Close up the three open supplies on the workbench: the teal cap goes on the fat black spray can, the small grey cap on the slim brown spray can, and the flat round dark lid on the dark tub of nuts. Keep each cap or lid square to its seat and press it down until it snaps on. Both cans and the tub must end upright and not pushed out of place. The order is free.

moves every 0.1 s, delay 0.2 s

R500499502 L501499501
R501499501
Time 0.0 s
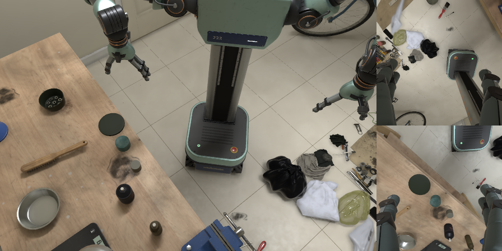C560 R452701424500600500599500485126t500425646i512574647m488574647e420655496 L634701379500600500401500516126t500575645i512426647m488426647e664610445

R502500500499499499500
R503501499499498498500
R505503496498498497500
R508505494497497496500 L500499501
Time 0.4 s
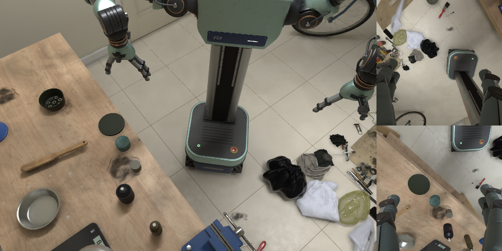C560 R453701423502600499599498486126t500425646i512574647m488574647e420657495 L634701379500600500401500516126t500575645i512426647m488426647e664610445

R511506492495495494500
R513506489495495493500e498514497
R515507487494494492500e500503499
R517507486493493491500e499506498
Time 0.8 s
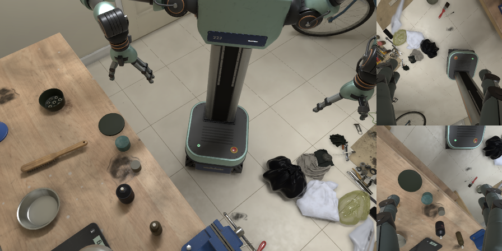C560 R457704419510599494599490492126t500425646i512574647m488574647e419661494 L634701379500600500401500516126t500575645i512426647m488426647e664610445

R521507484491493489500e497517494
R522506482490493489500e498518496
R523505481489492488500e499520495
R525504480488492487500e499522496
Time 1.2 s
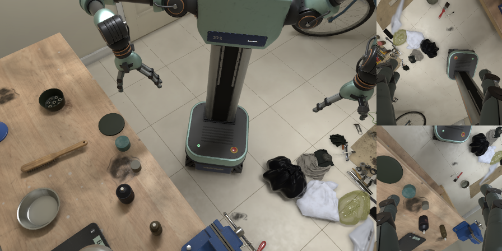C560 R466707411525595483597475505126t500425646i512574647m488574647e419666492 L634701379500600500401500516126t500575645i512426647m488426647e664610446

R526503478486492486500e500524495
R527501477485493485500e501526495
R527498476484494485500
R526495476482495485500
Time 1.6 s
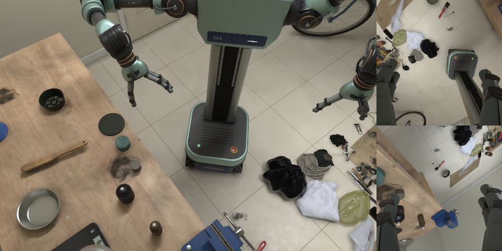C560 R477708401547583470588459523126t500425646i512574647m488574647e419676490 L634701379500600500401500516126t500575645i512426647m488426647e664610446

R525493476481496484500
R523490475480498484500
R520488475478500484500
R517486475477502484500
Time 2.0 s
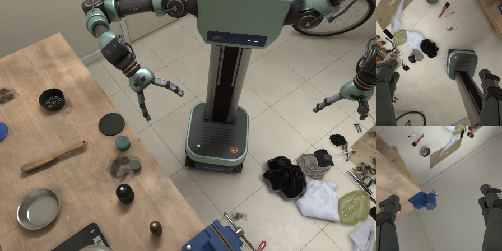C560 R488705389565560453576449541126t500425646i512574647m488574647e421689489 L634701379500600500401500516126t500575645i512426647m488426647e664609445

R511484476477504485500
R506483476477507485500
R500484478478511485500
R493484479478514486500
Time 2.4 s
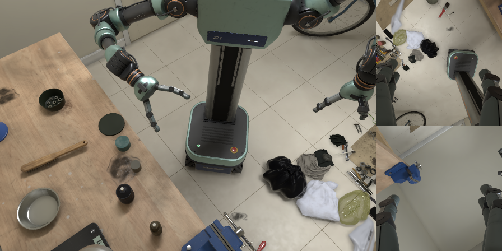C560 R493698377571524434567450555126t500425646i512574647m488574647e426704489 L634701379500600500401500516126t500575645i512426647m488426647e664609445

R485485481478517487500
R478489484481520488500
R471492486483523488500
R465494489485525487500
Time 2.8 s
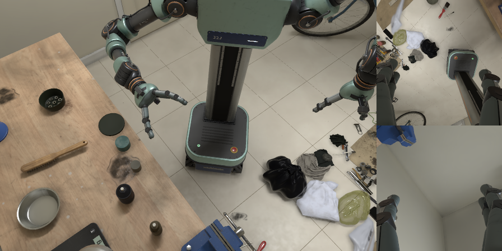C560 R486692368554489417571454553126t500425646i512574647m488574647e434717491 L634701379500600500401500516126t500575645i512426647m488426647e664609445

R459498493488527485500
R454501498491527483500
R452502502493527479500
R450504506494525475500
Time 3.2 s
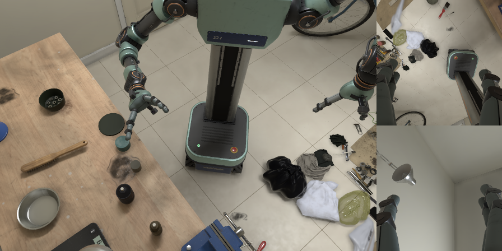C560 R468690365515465408578446533126t500425646i512574647m488574647e445730495 L634701379500600500401500516126t500575645i512426647m488426647e664609445

R448506509494523470500
R448508512493521465500
R451510514491518460500
R455512515487515457500
